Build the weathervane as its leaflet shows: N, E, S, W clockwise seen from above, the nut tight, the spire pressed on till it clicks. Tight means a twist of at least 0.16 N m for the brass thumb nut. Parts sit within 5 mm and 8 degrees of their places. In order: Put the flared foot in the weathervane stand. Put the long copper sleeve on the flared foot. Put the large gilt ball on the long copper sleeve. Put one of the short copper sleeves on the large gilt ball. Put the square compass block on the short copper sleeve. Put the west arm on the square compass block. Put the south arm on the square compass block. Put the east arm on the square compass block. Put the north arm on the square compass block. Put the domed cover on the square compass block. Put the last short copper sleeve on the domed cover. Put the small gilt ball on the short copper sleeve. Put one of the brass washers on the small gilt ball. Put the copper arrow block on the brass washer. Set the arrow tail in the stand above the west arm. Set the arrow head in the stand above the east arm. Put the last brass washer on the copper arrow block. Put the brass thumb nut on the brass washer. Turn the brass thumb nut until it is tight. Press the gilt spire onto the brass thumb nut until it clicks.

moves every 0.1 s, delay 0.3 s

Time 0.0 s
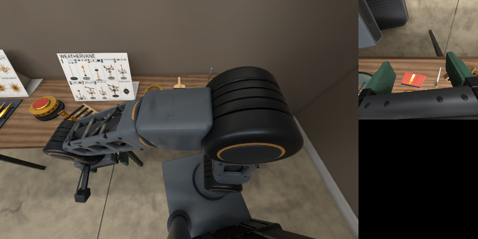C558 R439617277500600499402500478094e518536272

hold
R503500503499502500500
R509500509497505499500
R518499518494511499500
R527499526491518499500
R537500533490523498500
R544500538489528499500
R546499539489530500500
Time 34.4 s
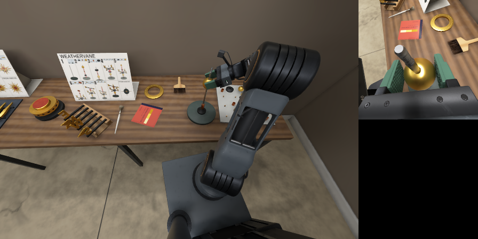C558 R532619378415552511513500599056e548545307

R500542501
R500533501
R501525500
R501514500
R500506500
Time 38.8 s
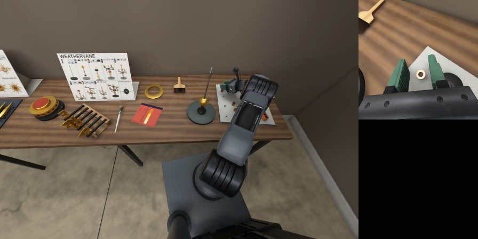C558 R575665426442552563574500568037e570589335

R500506500
R500504500
hold
hold
R500499500500500500463
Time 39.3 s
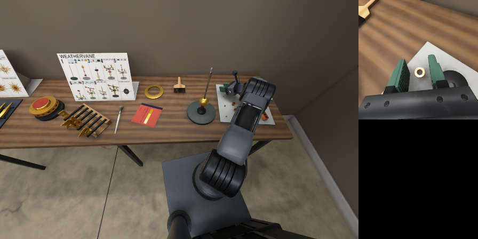C558 R575670426442552563574500568037e571592336

hold
R500500500
hold
hold
hold
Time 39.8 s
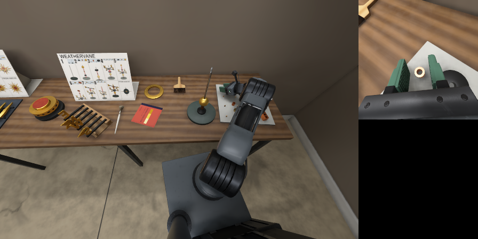C558 R575670426442552563574500568035e571592336

hold
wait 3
R500497500
R500492500
R499482500
R498471498500499501500
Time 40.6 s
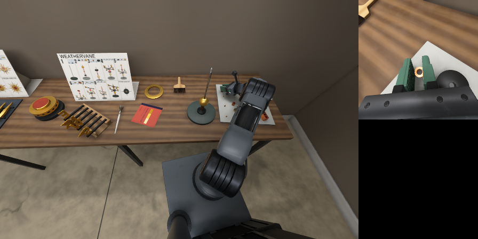C558 R575670426442552563574500568018e571591336

R495459493499497501500
R492451487499495501500
R486446478499492502500
R481446471498490503500
R479447467498489503500
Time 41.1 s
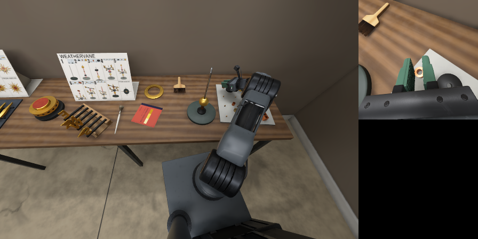C558 R574655424440552561572501570018e568578331

R478447464499488503500
R478448463499488502500
R479449463500488502500
R479449463500489501500
R479449463500489500500
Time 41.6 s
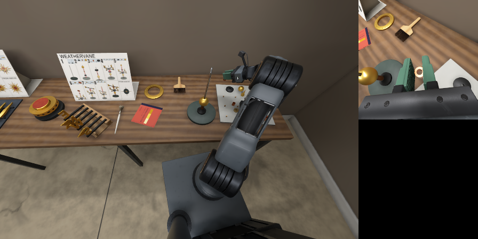C558 R563625407428550548557505582018e560556317

R478449462501489499500
R479451463502489498500
R481456466502490498500
R484464471501492498500
R488474479501494499500
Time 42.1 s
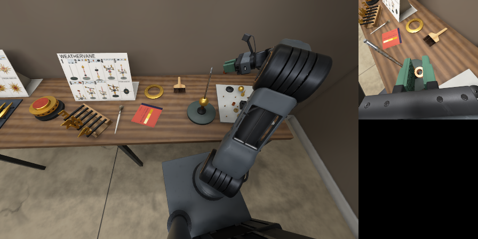C558 R552596386420550533540503592018e549541299

R492484487501496499500
R497492495
hold
R500500500
hold
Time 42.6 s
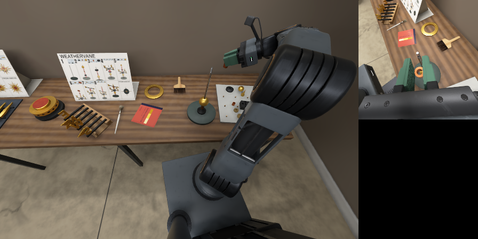C558 R545581375418552526530500595018e544537289

R499500500
R496500501
R492501503
R485501505
R480502506
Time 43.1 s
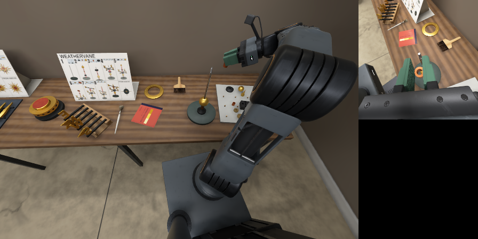C558 R545581374418552525530500596018e543537289

R479503506
R481504505
R487506504
R493509502
R498513501
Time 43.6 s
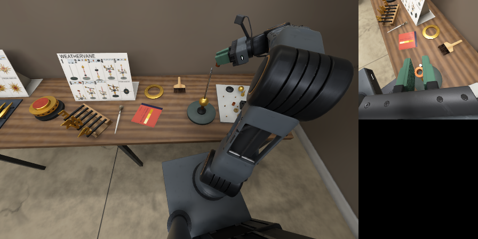C558 R535582377418552525529500596018e541537289

R499517500
R500525501
R501532501
R501541501
R500548500
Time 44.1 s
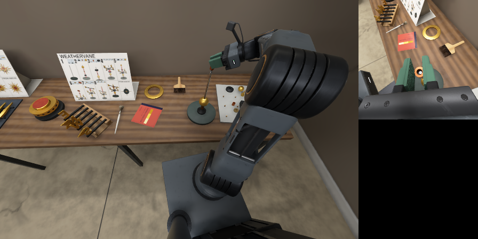C558 R532590378418552525530500595018e541537291

R501551501
R501553500
R501551500
R500546500
R500536500
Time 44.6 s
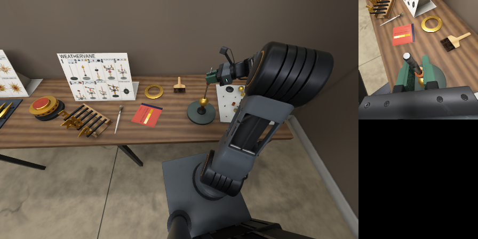C558 R533615379418552525530500596018e546542302

R500526500
R501515499
R501507500
R500503500
hold
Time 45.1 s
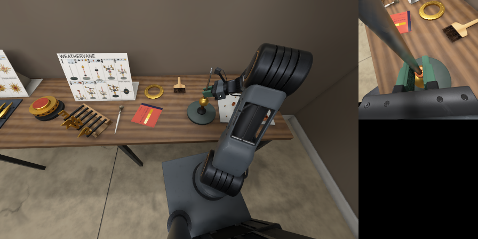C558 R533636378418552526530500595018e550548311

hold
R500500500500500500516
hold
hold
hold
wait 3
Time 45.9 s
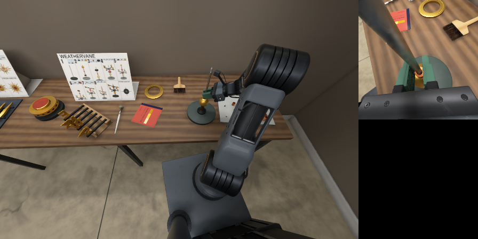C558 R533637378419552526530500595021e550548312

hold
R504497499
R509494498
R517491497500502500500
R525490498501505500539
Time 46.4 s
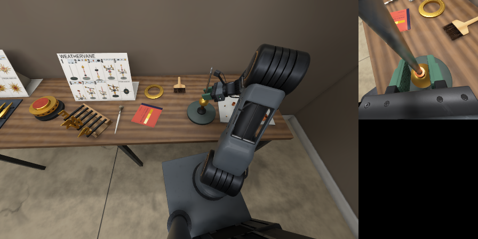C558 R533636378419552526530500595034e551548311

R533494503502512501500
R541500509503521502500
R548510515503529502500
R554518518503535502500
R558523518502538501500
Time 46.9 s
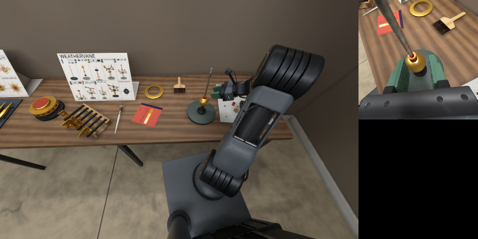C558 R549633379424550542548498588048e555547307

R561525516501540500500
R562525512499540500500
R562525509497539500500
R559525507497535500500
R554525505496532501500
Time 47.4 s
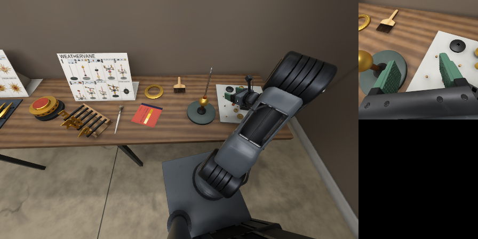C558 R582645388470547583594498535073e565552309

R541525502497525501500
R528524500498517500500
R516519500498510500500
R506513501
R500507500
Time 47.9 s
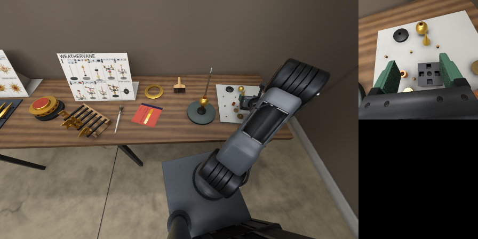C558 R607659390513552585599500484073e571560314

R500502500
hold
hold
R500503501
R500506501
R500509501
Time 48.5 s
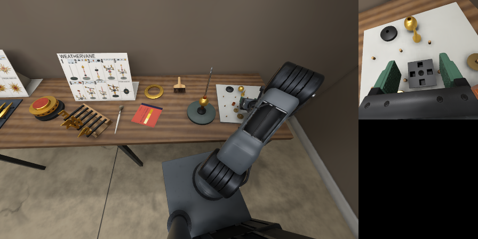C558 R609663390516553584598500481073e573562316

R500511501
R500510501
R500508500
R500505500
R500503500
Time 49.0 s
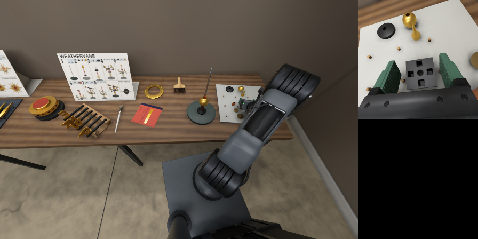C558 R609667390516553584598500481073e574566318

R500502500
hold
hold
R500500500500500500460
R500500500500500500460
